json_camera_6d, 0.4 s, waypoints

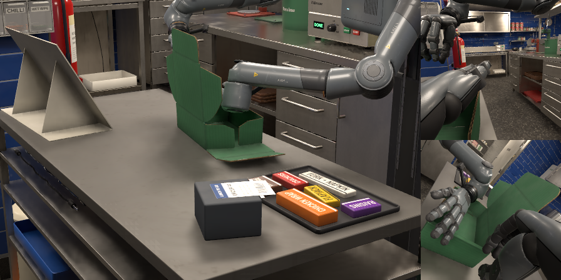R -72 -198 2043, 1 100 1, 12 1 -99, 17, tips 17 29 124, 25 62 125, 6 65 125, -14 65 121. L 92 -89 1999, 35 48 80, 55 59 -59, 28, tips 58 -103 74, 33 -143 97, 6 -153 102, -22 -145 97. Base. Camera 1404, -1 -95 -30
{"right": {"position": [-0.072, -0.198, 2.043], "rotation": [0.993, -0.009, 0.119, 0.120, 0.008, -0.993], "gripper": 0.017, "thumb": [0.017, 0.029, 0.124], "index": [0.025, 0.062, 0.125], "middle": [0.006, 0.065, 0.125], "ring": [-0.014, 0.065, 0.121]}, "left": {"position": [0.092, -0.089, 1.999], "rotation": [0.755, -0.653, 0.060, 0.553, 0.586, -0.592], "gripper": 0.028, "thumb": [0.058, -0.103, 0.074], "index": [0.033, -0.143, 0.097], "middle": [0.006, -0.153, 0.102], "ring": [-0.022, -0.145, 0.097]}, "base": [0.000, 0.000, 0.000]}

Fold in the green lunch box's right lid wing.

{"right": {"position": [-0.134, -0.203, 2.062], "rotation": [0.999, 0.008, -0.037, -0.033, -0.301, -0.953], "gripper": 0.002, "thumb": [0.017, 0.037, 0.124], "index": [0.024, 0.052, 0.125], "middle": [0.006, 0.056, 0.125], "ring": [-0.014, 0.057, 0.121]}, "left": {"position": [0.095, -0.078, 2.001], "rotation": [0.717, -0.695, 0.058, 0.573, 0.540, -0.617], "gripper": 0.028, "thumb": [0.058, -0.103, 0.074], "index": [0.034, -0.143, 0.096], "middle": [0.006, -0.153, 0.102], "ring": [-0.020, -0.133, 0.107]}, "base": [0.000, 0.000, 0.000]}
